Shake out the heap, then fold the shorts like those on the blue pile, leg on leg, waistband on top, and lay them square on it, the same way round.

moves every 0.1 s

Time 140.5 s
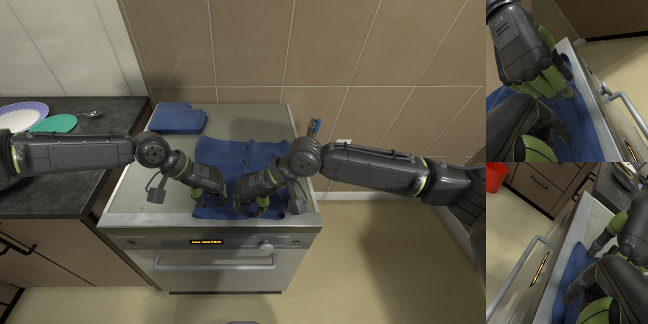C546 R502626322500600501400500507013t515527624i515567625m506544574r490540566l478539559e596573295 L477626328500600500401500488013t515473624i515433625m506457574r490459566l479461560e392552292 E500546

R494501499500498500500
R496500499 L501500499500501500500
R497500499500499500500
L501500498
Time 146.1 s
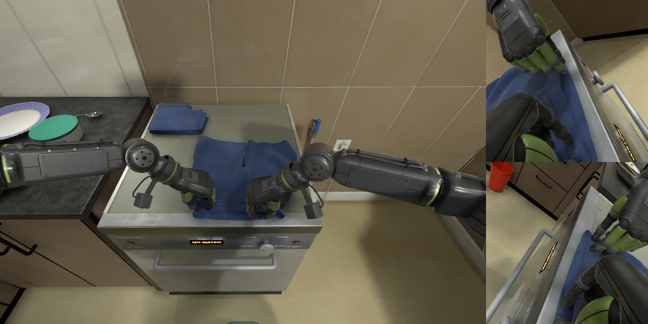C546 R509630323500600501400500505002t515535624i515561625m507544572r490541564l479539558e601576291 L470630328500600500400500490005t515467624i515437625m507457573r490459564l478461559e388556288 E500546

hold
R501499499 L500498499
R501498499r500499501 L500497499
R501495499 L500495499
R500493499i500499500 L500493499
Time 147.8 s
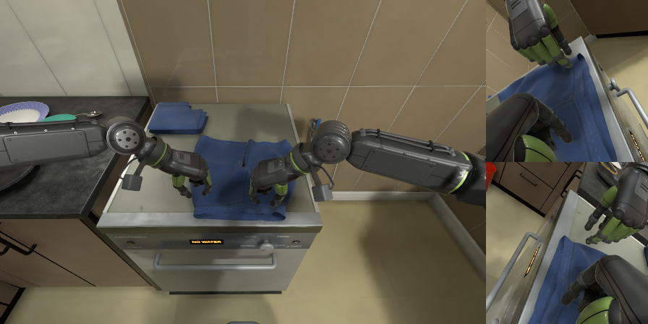C546 R512615325499600501401499516013t515527625i516566625m506544574r490540566l479539559e604568290 L468616330502600501402502480013t515473624i515434625m507457575r491460566l479461560e385547284 E500546

R509489507501507501500 L494489506500493499500
R509489508501507501500 L493489507501493500500
R511489509500508501500 L492489507501493500500
R512489509500508501500 L491489507500493499500
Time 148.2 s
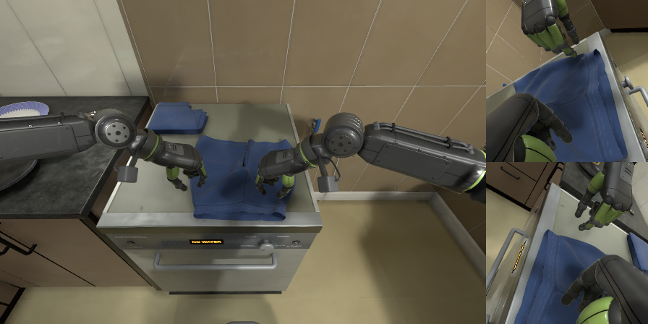C546 R515611328497600502404497527013t515527625i516566625m506544574r490540566l479539559e607566288 L465611333502600501405503470013t515473624i515434625m507457575r491460566l479461560e383545282 E500546

R514489510501507500500 L490490509500493499500
R515489511501507500500 L489489510501493499500
R515490513500507501500 L488489511501493500500
R517490514500507501500 L487490511500493500500
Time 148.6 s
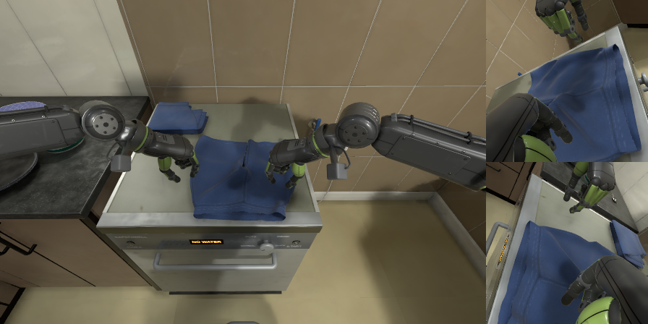C546 R521607333497600503407496535013t515527625i516566625m506544574r490540566l479539559e610564285 L461607337504600502408504461013t515473624i515434625m507457575r491460566l479461560e381544279 E500546

R518490514501507501500 L487490512500493499500
R519490515501508501500 L486490513501493499500
R519490516500508501500e505494495 L485490514501493499500
R520490517500507500500e504493496 L485490514501493500500
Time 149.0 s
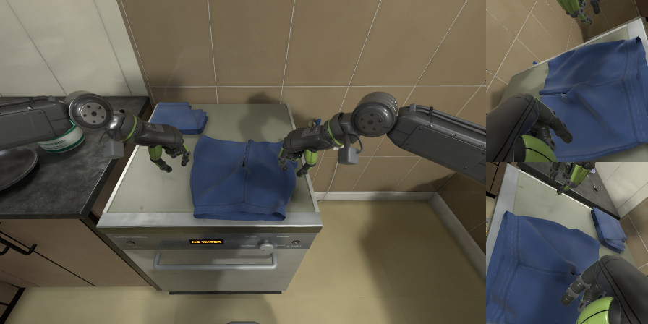C546 R529603340495600504412494547013t515527625i516566625m506544574r490540566l479539559e613562282 L454603344505600503413506450013t515473624i515434625m507457575r491460566l479461560e379544277 E500546

R522490518501507500500e504494496 L484490515500493500500
R523491519501508501500 L483491516500493499500
R524491520501508501500 L482491516501493499500
R524490520501507501500 L481490517501493500500
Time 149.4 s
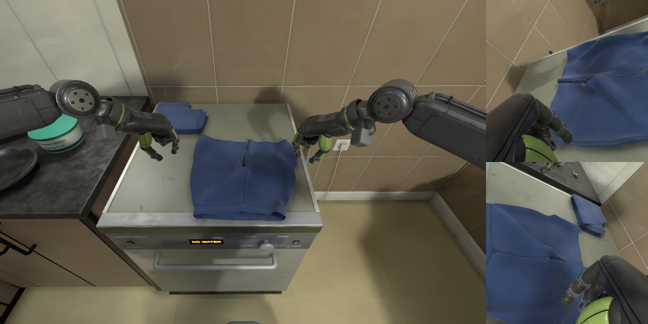C546 R539599349495600505418493556013t515527625i516566625m506544574r490540566l479539559e615560280 L447599351506600504419507442013t515473624i515434625m507457575r491460566l479461560e379543276 E500546

R525491521500507500500 L480491518501493500500e501497501
R525492522500507500500 L481491518500493499500e502496502
R524492520501507501500 L482492516500494499500
R522493517501506501500 L484494514501495500500
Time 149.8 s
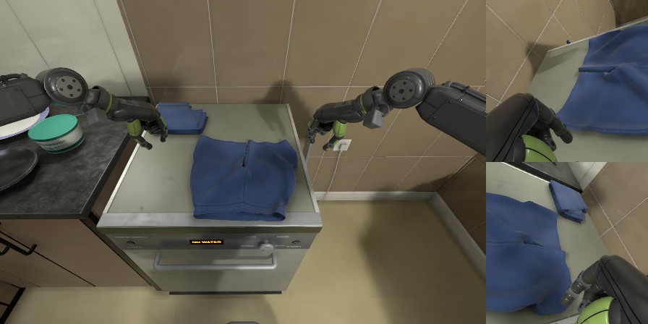C546 R550596358494600506424492565013t515527625i516566625m506544574r490540566l479539559e615560280 L438596359506600505425508434013t515473624i515434625m507457575r491460566l479461560e379543277 E500546

R518494515501505500500 L486494512501495500500
R514495512500504500500 L489494510501496500500
R511496509500503500500 L492496508500497500500
R508497506 L494497505500498500500
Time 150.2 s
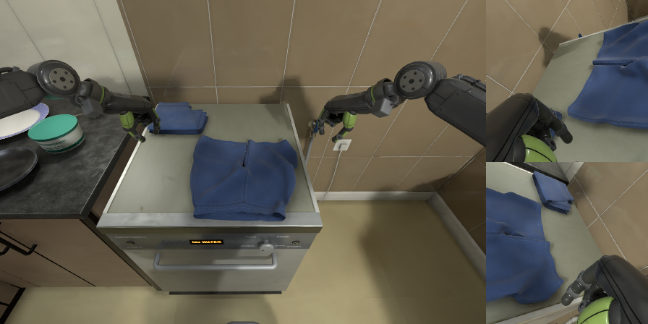C546 R556594364494600506428491569013t515527625i516566625m506544574r490540566l479539559e614559281 L434595363506600506429509430013t515473624i515434625m507457575r491460566l479461560e380543277 E500546

R505498503501501500500 L497498502
hold
hold
hold
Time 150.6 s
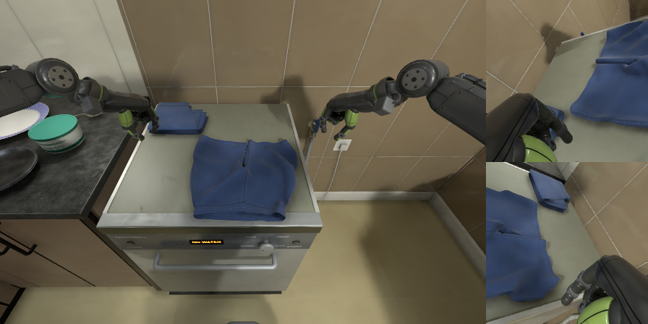C546 R558594365494600507429491570013t515527625i516566625m506544574r490540566l479539559e614559281 L432594364506600506430508429013t515473624i515434625m507457575r491460566l479461560e380543278 E500546

hold
B501499500
B506493500
R500499499 L500499499 B516482500
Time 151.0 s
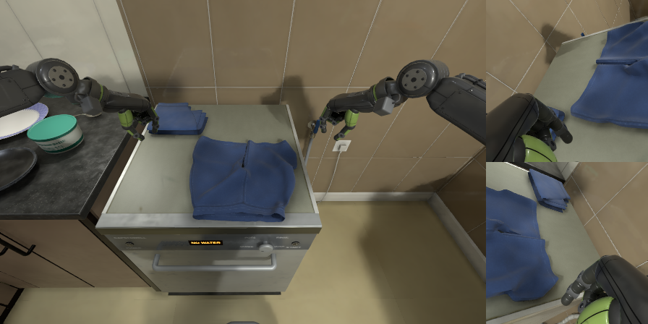C546 R558593366494600507429491570013t515527625i516566625m506544574r490540566l479539559e615559281 L433594365507600506430509429013t515473624i515434625m507457575r491460566l479461560e380543278 E500546

B526471500
B532463500
B534462500
B530466500
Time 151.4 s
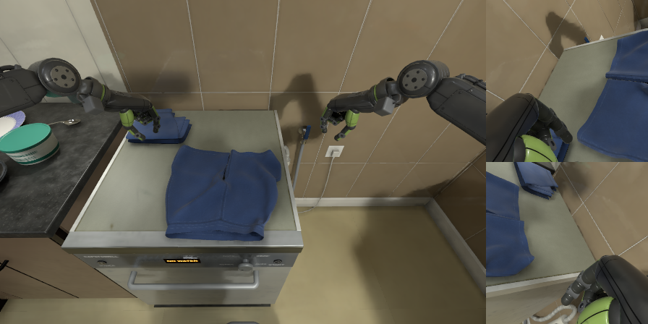C546 R558595365493600507429491570013t515527625i516566625m506544574r490540566l479539559e614560280 L433594365506600506430508429013t515473624i515434625m507457575r491460566l479461560e380543278 E500546

B521477500
B509490500
hold
hold
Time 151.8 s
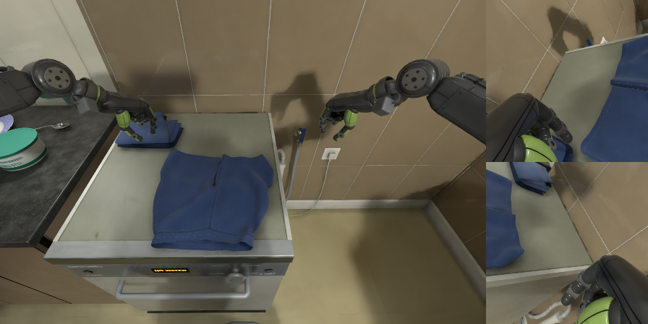C546 R557593364494600507429491570013t515527625i516566625m506544574r490540566l479539559e614559280 L431594363506600506430509429013t515473624i515434625m507457575r490460566l479461560e379543276 E500546

hold
hold
hold
hold
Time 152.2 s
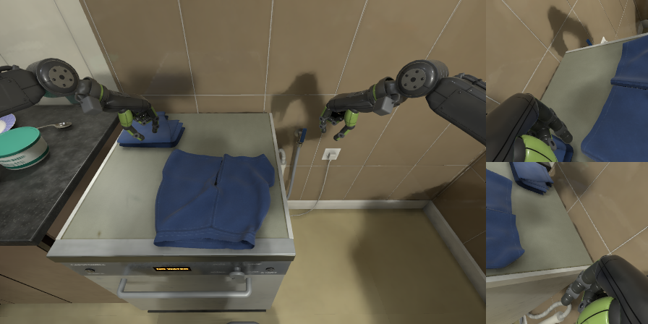C546 R557594365494600507429491570013t515527625i516566625m506544574r490540566l479539559e614559281 L432595364506600506430508429013t515473624i515434625m507457575r491460566l479461560e380543278 E500546

hold
hold
hold
R497501499500499500500t500496500i499504500 L501501500500501500500t500506500i499494500
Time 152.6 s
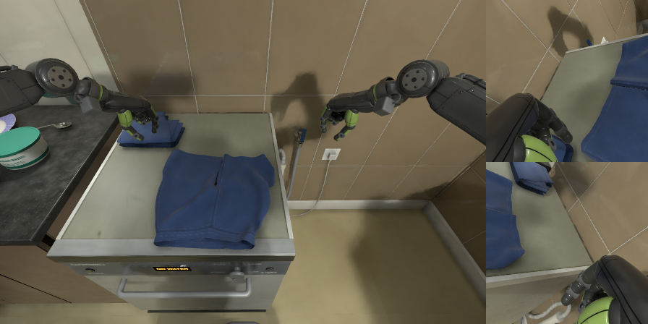C546 R557594365494600507429491570013t515527625i515566625m506544574r490540566l479539559e615559281 L432594364506600506430509429013t515473624i515433625m507457575r490460566l479461560e380543278 E500546

R494503499500497500500t500484500i499516500 L502503502501503501500t500516500i499483500
R491505498500495499500i500516500 L503504503501504501500
R488506497500493499500 L503505504501505501500t500510500i500491500
R484509496500491499500 L503507505502507501500
